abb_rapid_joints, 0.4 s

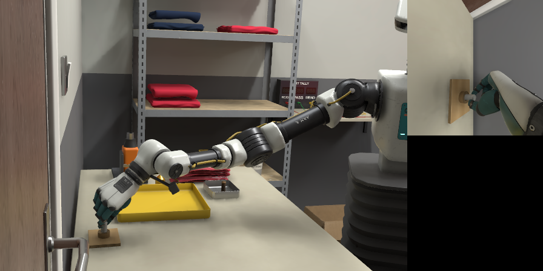R joints 33 55 49 33 -46 -27, 443 -798 49, -10 -50 -86, 98 -20 0, 3, tips 15 33 124, 16 59 125, 7 43 66, -10 40 59, -21 40 53. Torso joints 290. Base. Camera 1522 -265 539, -95 -24 -20, -25 97 4
MoveAbsJ [33.1,55.3,48.6,33.0,-46.2,-26.9], vmax, fine, tool0;
g_MoveTo 2.6;
Set_thumb [15.2,33.4,124.3];
Set_index [15.9,58.6,124.9];
Set_middle [6.7,43.5,66.1];
Set_ring [-9.6,39.8,58.9];
Set_little [-21.2,40.4,53.3];
Set_torso [290.1];
Set_base [0.0,0.0,0.0];

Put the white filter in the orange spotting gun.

MoveAbsJ [30.0,59.4,61.8,33.0,-56.0,-19.1], vmax, fine, tool0;
g_MoveTo 0.0;
Set_thumb [16.2,43.9,121.4];
Set_index [17.4,49.4,122.1];
Set_middle [6.8,44.5,62.5];
Set_ring [-10.6,41.6,56.3];
Set_little [-21.3,41.6,51.2];
